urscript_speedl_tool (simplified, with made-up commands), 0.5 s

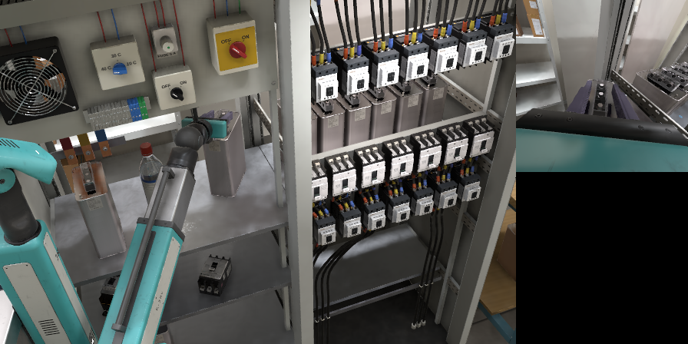R -180 855 1385, 23 31 92, 97 0 -24, 49. Camera 1116, -5 62 79, 100 7 0

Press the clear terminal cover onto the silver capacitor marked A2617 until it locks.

speedl(in_tool([0.029, 0.003, -0.154, 0.00, 0.17, 0.00]), a=5)
rq_move(157)
